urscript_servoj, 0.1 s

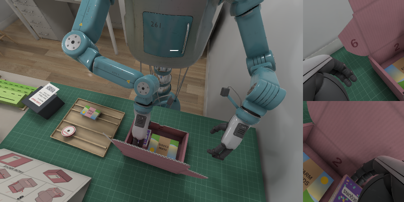R joints 69 14 -85 88 29 -84 84, 530 -29 83, 0 -2 -100, 99 -14 0, 66, tips 15 6 124, 21 86 125, 4 87 125. L joints 32 37 -22 105 45 -75 25, 520 229 129, -4 -24 -97, -99 14 0, 59, tips 15 -9 124, 21 -84 125, 4 -84 125. Torso joints 377. Base. Camera 688 26 630, -51 -7 -86, -16 99 1
servoj([1.2063, 0.2417, -1.4836, 1.5281, 0.5022, -1.4578, 1.4618]) # right
rq_move(81) # right
set_thumb([0.015, 0.006, 0.124]) # right
set_index([0.021, 0.086, 0.125]) # right
set_middle([0.004, 0.087, 0.125]) # right
servoj([0.5603, 0.6453, -0.3827, 1.8255, 0.7903, -1.3054, 0.4385]) # left
rq_move(97) # left
set_thumb([0.015, -0.009, 0.124]) # left
set_index([0.021, -0.084, 0.125]) # left
set_middle([0.004, -0.084, 0.125]) # left
set_torso([0.377])
set_base([0.000, 0.000, 0.0000])

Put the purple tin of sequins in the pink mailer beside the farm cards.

servoj([1.1405, 0.2413, -1.5093, 1.4699, 0.4365, -1.3776, 1.4767]) # right
rq_move(120) # right
set_thumb([0.015, 0.017, 0.124]) # right
set_index([0.021, 0.079, 0.125]) # right
set_middle([0.004, 0.082, 0.124]) # right
servoj([0.5598, 0.6457, -0.3821, 1.8253, 0.7913, -1.3047, 0.4380]) # left
rq_move(96) # left
set_base([0.000, 0.000, 0.0002])
